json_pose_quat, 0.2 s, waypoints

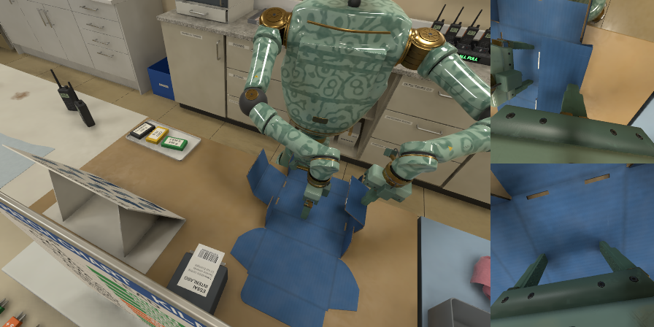R 475 21 15, 0 -1 -100, -99 11 0, 100. L 479 177 106, -2 -22 -98, 11 97 -22, 0. Base. Camera 1026 -59 717, -67 -18 -72, -30 95 4
{"right": {"position": [0.475, 0.021, 0.015], "rotation": [0.004, 0.667, -0.745, 0.003], "gripper": 0.100}, "left": {"position": [0.479, 0.177, 0.106], "rotation": [0.006, -0.058, -0.992, 0.109], "gripper": 0.000}, "base": [0.000, 0.000, 0.000]}

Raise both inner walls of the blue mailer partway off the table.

{"right": {"position": [0.474, 0.021, 0.004], "rotation": [0.008, 0.666, -0.746, 0.000]}, "left": {"position": [0.480, 0.180, 0.111], "rotation": [0.007, -0.057, -0.992, 0.108]}}
